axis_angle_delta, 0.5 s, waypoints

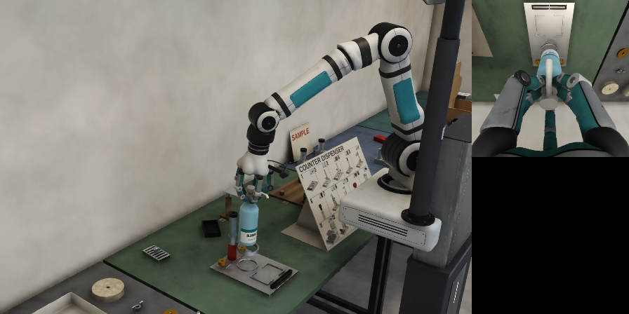R 377 368 253, 13 0 -99, 80 59 11, 21, tips 0 -20 146, 17 -5 146, 10 14 146, -12 15 146, -20 -7 146. Base. Camera -439 1542 943, 55 -75 -37, -79 -61 3

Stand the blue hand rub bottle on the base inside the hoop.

position: 0.0 0.0 -1.2; rotation: -0.35 0.74 0.57 0.9; gripper: 0.7; thumb: 0.0 1.5 -0.8; index: -2.3 0.5 -1.4; middle: -1.3 -1.7 -1.2; ring: 1.3 -1.9 -1.3; little: 2.2 0.7 -1.3
base: 0.0 0.0 0.0
